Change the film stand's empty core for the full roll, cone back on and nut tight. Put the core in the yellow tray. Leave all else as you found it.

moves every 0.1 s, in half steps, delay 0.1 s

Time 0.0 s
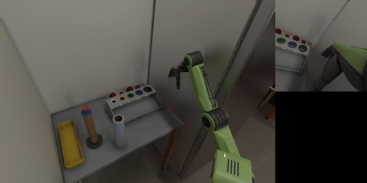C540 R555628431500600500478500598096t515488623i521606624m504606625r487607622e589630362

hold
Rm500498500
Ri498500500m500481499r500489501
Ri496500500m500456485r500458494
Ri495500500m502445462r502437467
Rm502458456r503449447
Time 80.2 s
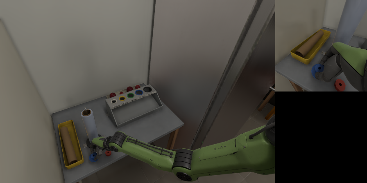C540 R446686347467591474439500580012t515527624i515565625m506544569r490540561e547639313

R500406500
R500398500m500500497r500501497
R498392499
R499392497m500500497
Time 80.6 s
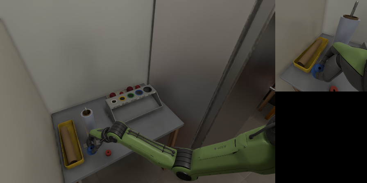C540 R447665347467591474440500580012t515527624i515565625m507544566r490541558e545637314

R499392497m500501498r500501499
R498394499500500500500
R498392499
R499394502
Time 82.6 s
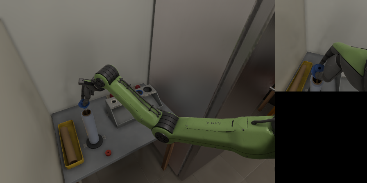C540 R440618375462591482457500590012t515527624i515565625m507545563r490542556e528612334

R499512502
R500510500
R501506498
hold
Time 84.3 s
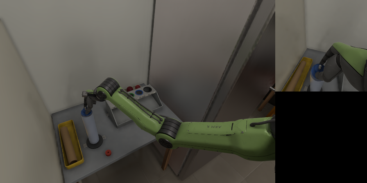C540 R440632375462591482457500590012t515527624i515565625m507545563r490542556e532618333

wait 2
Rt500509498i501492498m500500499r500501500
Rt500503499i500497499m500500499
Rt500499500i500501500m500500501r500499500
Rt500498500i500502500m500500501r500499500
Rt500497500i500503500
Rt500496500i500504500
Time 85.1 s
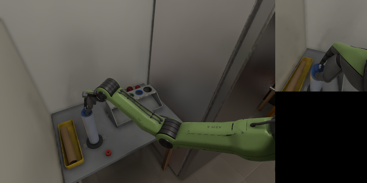C540 R440632375462591482457500590015t515526624i515567625m507545564r490542556e532618333

Rt500492500i500507500m500499504r500499504
Rt500492500m500499507r500499505
R498500499t500496500m500499507r500500507
Rt500500501m500500506r500499506
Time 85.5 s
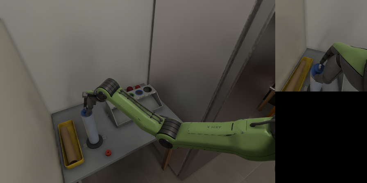C540 R440633375462591482457500590025t515518624i515573625m507543569r490541560e532618333

Rt500502500
Rm500500503
Rr500500501
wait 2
R504484502500502500500t500496500i500504500
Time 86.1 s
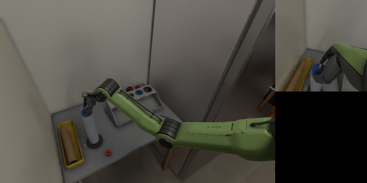C540 R440633375462591482457500590024t515520624i515574625m507543574r490540566e532618333

R510468503
R530464506500506500500t500496500
R553474506500510500500
R572510505500514500500
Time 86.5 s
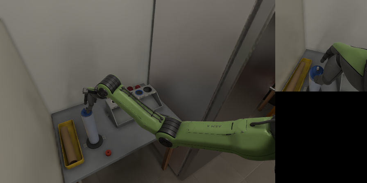C540 R444627376461591483460500592029t515516624i515578625m507543574r490540566e534619334

R580546500500514500500
R570574490500510500500
R550590481
R532600472500496500500
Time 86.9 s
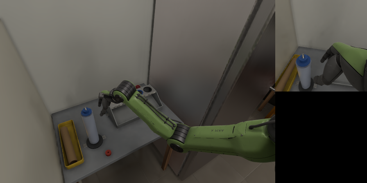C540 R460638375460590487468500595030t515515624i515578625m507543574r490540566e550632333

R521600468500492500500
R513602466498490499500
R508602466498490499500
R509602464500488500500
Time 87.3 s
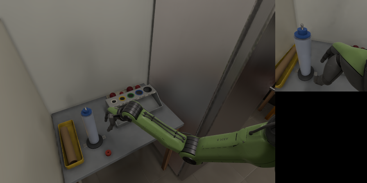C540 R464660368461591484462500593030t515515624i515578625m507543574r490540566e559641325

R511600465500488500500
R509590469500490500500
R507578472500492500500
R505558480500494500500
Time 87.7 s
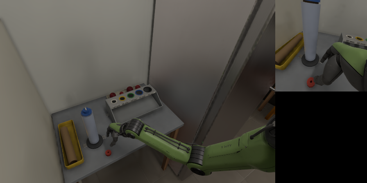C540 R466678361462591481456500590030t515515624i515578625m507543574r490540566e564644320

R505538487500496500500
R504518493
hold
hold
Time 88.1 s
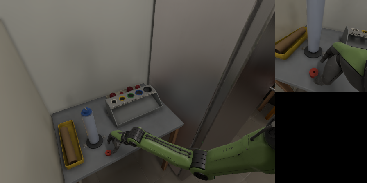C540 R467688358463591480453500588030t515515624i515578625m507543574r490540566e566646317

hold
hold
hold
R499498502
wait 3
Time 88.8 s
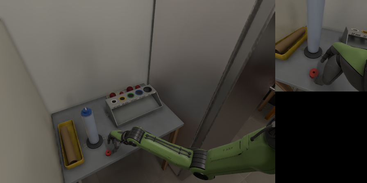C540 R467687358463591480453500588030t515515624i515578625m507543574r490540566e565646317

R495512497500498500500
R492524494t500501500i500499500
R488532492500496500500t500506500i500495500m500500499
R487536491500496500500t500503500i500498500m499500500
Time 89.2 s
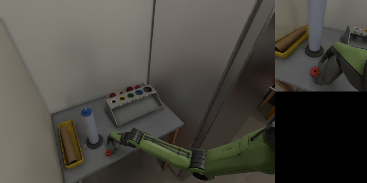C540 R465692357463591479451500587028t515517624i515577626m507543574r490540566e564645317

R487532491500496500500t500505500i500496500
R489522495t500499500i500501500
R495510497
Ri500501500
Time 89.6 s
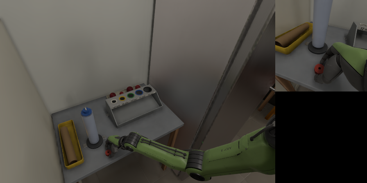C540 R463697356464591478449500586025t515519624i515575626m506543574r490540566e561645316

hold
R502500501500500500500
hold
R500500500
Rt500505500i500495500
hold
Rt500505500i500494500
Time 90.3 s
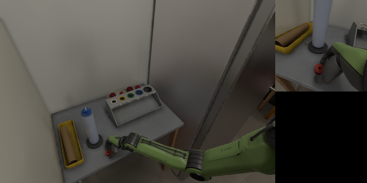C540 R463697356464591478449500586025t515519624i515575626m506543574r490540566e561645316

Rt500504500i500494500
Rt500504500i500494500
Ri500494500
Rt500501500i500497499
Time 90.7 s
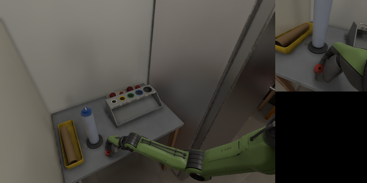C540 R463697356464591478449500586016t515524624i515568626m506543574r490540566e561645316

Rt500505499i500494498m501500499r500500499
Rt501510498i501490497m501500497r500500497
Rt501512497i501489497
R500492500t501512497i501489497m500500497r500500497
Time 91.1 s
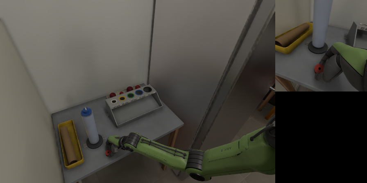C540 R463697356464591478449500586015t515525624i515566625m507543572r490540564e561645316

R500478500m500500497r500500497
R500458500i502488497m500500497
R500438500500502500500m500500497r500500497
R496420503
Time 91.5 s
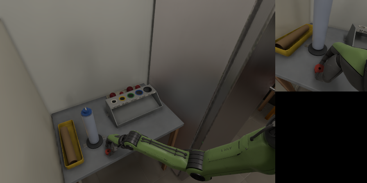C540 R463690356464591479450500586014t515525624i515566625m507543569r490540561e562645316

R494406504500502500500m500500497r500501497
R491398504500504500500
R490398506m500500497r500501498
R490396506500504500500
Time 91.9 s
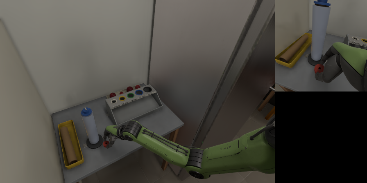C540 R462670357463591480452500588014t515525624i515566625m507543565r490541557e559643319

R490398506
R490396506500502500500m500501499r500501499
R490396506500502500500
R487398507500502500500
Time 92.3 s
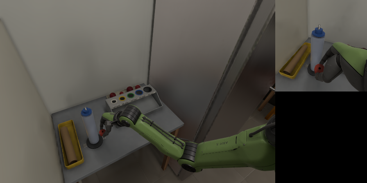C540 R460647359462591481454499589015t515525624i515566625m507544564r490542556e550637324

R486400511500502500500
R475406519500502500500
R461414529498502499500
R447438543498502499500
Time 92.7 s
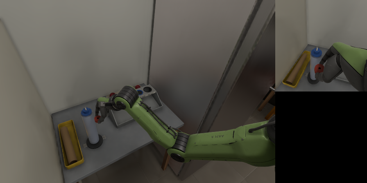C540 R455625362462591482456499590015t515525624i515566625m507544563r490542556e538626329

R436468551500502500500
R440494548
R454506537
R472516524
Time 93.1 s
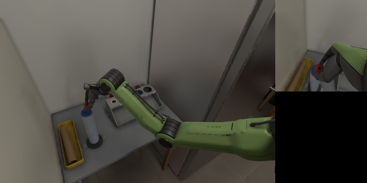C540 R443620372463591481457501590015t515525624i515566625m507544563r490542556e529614334

R487522512
R496520504
R499512502
hold
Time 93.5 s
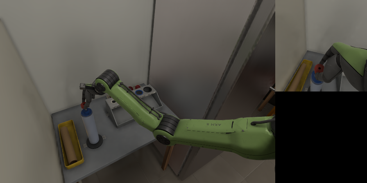C540 R440623375462591482457500590015t515525624i515566625m507544563r490542556e529614334

hold
hold
R502504501
R499508502
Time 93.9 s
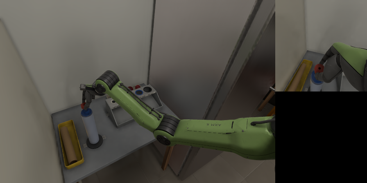C540 R440624375462591482457500590015t515525624i515566625m507544563r490542556e529614334

R499510502
R500510500
hold
hold
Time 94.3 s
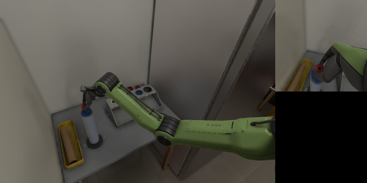C540 R440626375462591482457500590015t515525624i515566625m507544563r490542556e530615333

hold
R500504500
R500508500
R500510500
R500506500
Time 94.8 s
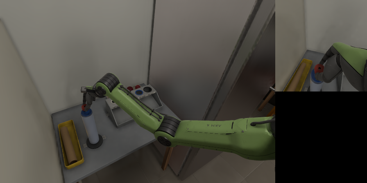C540 R440627375462591482457500590015t515525624i515566625m507544563r490542556e530616333

R500504500
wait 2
Rt500506499i501495499
Rt500499500i500499500
Rt500498500i500501500
Rt500497500i500503500
Rt500497500i500504500
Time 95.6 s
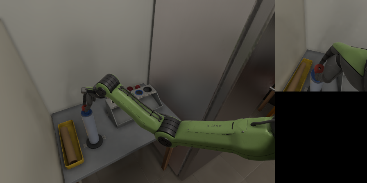C540 R440628375462591482457500590018t515523624i515567625m507544563r490542556e531616333

Rt500495500i500507500m500499503r500499502
Rt500497500m500500506r500499505
Rm500500506r500499505
Rm499500506r500499506
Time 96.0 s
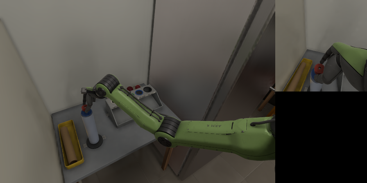C540 R440628375462591482457500590025t515519624i515574625m507544567r490541559e531616333

Rm499500505r500499505
R500500500502498501500t500492500i500507500r500499504
R501500498506494501500m500500502
R501502498512488499500i500506500r500500501
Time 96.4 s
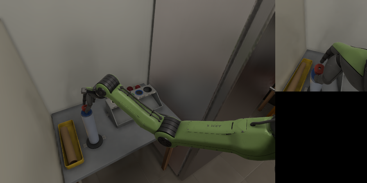C540 R440628375462591483456499590030t515515624i515578625m506544573r490540565e531617333

R502502496517482497500m500500501
R501504494521478497500
R501504494525476499500
R504506493528476498500
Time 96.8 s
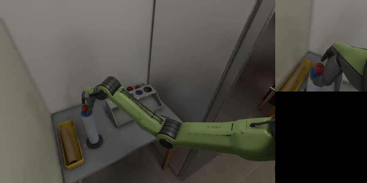C540 R440628375465593489446489583036t515511624i515582625m506544574r490540566e532619332

R504506493528476498500
R504506493529476497500
R502504492529476497500
R502506492528478498500
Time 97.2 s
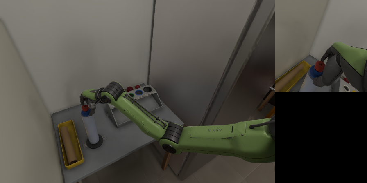C540 R441630374468595505429473565037t515511624i515582625m506544574r490540566e536624330

R503506495525482499500
R503506495521486497500
R502502496514490498500
R501502498509494500500
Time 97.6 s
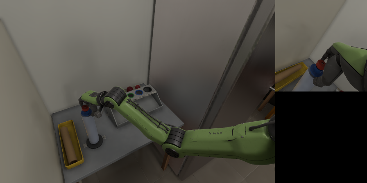C540 R442631373468593518421463550037t515511624i515582625m506544574r490540566e538627328

hold
hold
hold
R516500504501502498500
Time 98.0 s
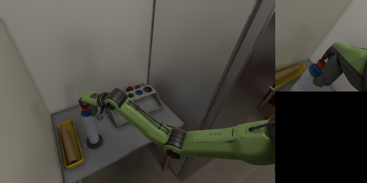C540 R442631373467593520421462547037t515511624i515582625m506544574r490540566e539627328

R532500507501504498500
R538500504503504499500
R538500497i500496500
R529500483500500500500i500494500
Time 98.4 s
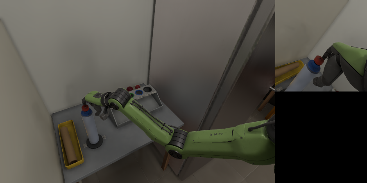C540 R448631374468592521421462549039t515511624i514587625m506544574r490540566e544631329

R517500471498498499500i501494500
R501500467497496501500i501494500
R489500468497494501500
R476502468497494501500i503499500
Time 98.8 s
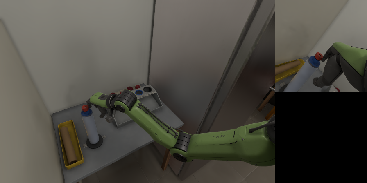C540 R452631370468592520421462548035t515511624i513579625m506544574r490540566e546633327

R468506470496494500500
R462506486i501505501
R464502504i501507501
R477500520i500508501
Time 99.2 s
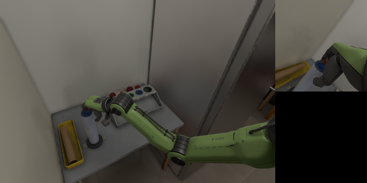C540 R446631365467593517420463546034t515511624i516576625m506544574r490540566e541631325

R488500528503502499500i499508500
R500500531503504499500
R513498531503506499500i498504500
R524498528503506499500i498500500
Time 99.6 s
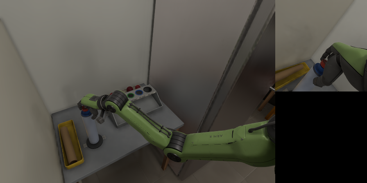C540 R443632371468593519420463547039t515511624i517587626m506544574r490540566e540629327

R529498522i497496500
R533500505502504501500i498493500
R530500488i499492500
R521500477500498500500i500493500
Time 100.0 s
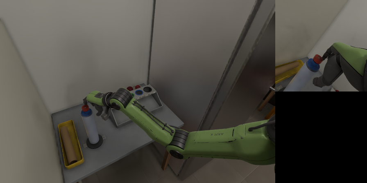C540 R450632374469593521422462549039t515511624i514587625m506544574r490540566e545632329

R506500470498496499500i501493500
R494500468497496501500
R481500466497494501500i502496500
R471502469497494501500i502501500
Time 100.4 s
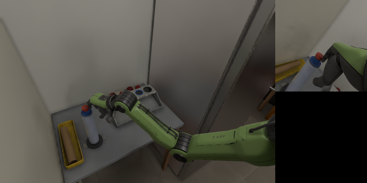C540 R452631369468593519421462548034t515511624i514577625m506544574r490540566e545633326

R464502482497494501500i502504500
R464502500i501506500
R470502516500500500500i500508500
R485500526501502498500i500508500
